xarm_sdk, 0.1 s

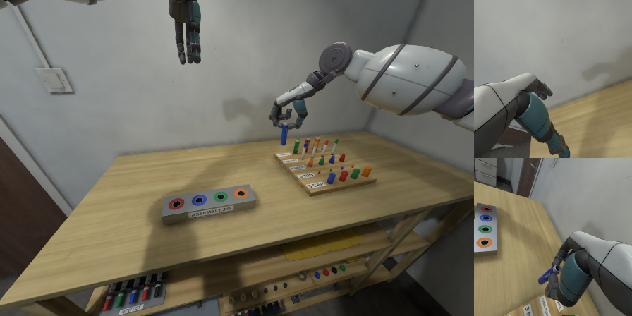R 713 -447 1043, -1 -1 -100, 81 58 -1, 7, tips 24 37 133, 27 73 136, 9 55 82. L 819 -144 1276, 0 0 -100, -100 0 0, 119, tips 22 14 152, 30 -130 154, 6 -130 154. Base. Camera 258 -38 1261, 78 -35 -52, -41 -91 0
right.set_servo_cartesian([712.9, -447.1, 1043.4, -179.4, 0.0, 125.4])
right.set_gripper_position(47)
right.move_thumb(24.4, 36.8, 133.0)
right.move_index(26.7, 73.2, 135.7)
right.move_middle(8.8, 54.5, 81.7)
left.set_servo_cartesian([819.0, -144.3, 1275.8, 180.0, 0.0, -90.0])
left.set_gripper_position(850)
left.move_thumb(21.5, 13.5, 151.9)
left.move_index(29.9, -129.6, 153.6)
left.move_middle(5.8, -130.2, 154.5)
base.move(0.0, 0.0, 0.0)

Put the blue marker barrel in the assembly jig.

right.set_servo_cartesian([706.3, -393.8, 1036.8, -179.6, -0.3, 125.6])
right.set_gripper_position(0)
right.move_thumb(25.0, 40.4, 131.9)
right.move_index(27.0, 69.4, 134.1)
right.move_middle(8.9, 54.1, 82.4)
left.set_servo_cartesian([818.7, -143.9, 1275.9, 180.0, 0.0, -90.0])
